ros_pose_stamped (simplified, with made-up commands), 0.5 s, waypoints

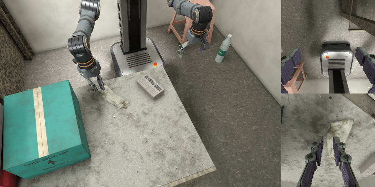R 664 -393 836, 21 12 -97, -50 87 0, 21. L 597 96 829, 0 0 -100, 0 -100 0, 106. Camera 1212 -388 1590, -52 18 -84, 32 95 1
right_pose: {position: {x: 0.6636, y: -0.3932, z: 0.8358}, orientation: {x: -0.254, y: 0.959, z: 0.031, w: 0.119}}
right_gripper: {position: 0.0205}
left_pose: {position: {x: 0.5966, y: 0.0957, z: 0.8285}, orientation: {x: -1.000, y: 0.000, z: 0.001, w: 0.001}}
left_gripper: {position: 0.1060}

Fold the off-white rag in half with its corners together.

right_pose: {position: {x: 0.7037, y: -0.3730, z: 0.8375}, orientation: {x: -0.216, y: 0.955, z: 0.044, w: 0.199}}
left_pose: {position: {x: 0.5968, y: 0.0958, z: 0.8284}, orientation: {x: -1.000, y: 0.000, z: 0.001, w: 0.001}}
